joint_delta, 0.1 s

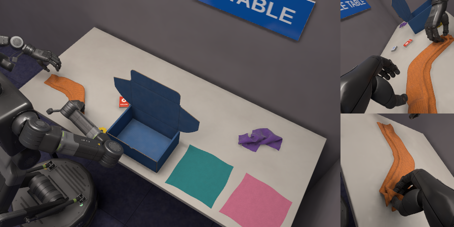R joints 50 37 -83 133 26 -68 44, 297 -8 816, 2 3 -100, 64 77 3, 7, tips 16 40 121, 21 61 124, 4 64 124, -13 62 121, -27 64 109. L joints 11 92 -31 122 132 -23 -63, 368 268 908, 20 -28 -94, -53 78 -35, 50, tips 15 -14 125, 21 -79 125, 4 -80 125, -12 -80 122, -27 -82 109. Torso joints 283. Base. Camera -155 -1068 2297, 45 39 -81, 69 -72 4

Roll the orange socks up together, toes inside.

R503496500496507495499493t500505498i500496499m500498501r500500500l500498500 L500500500500500500500501t500500500i500500500r500500500l500500500 B500500500
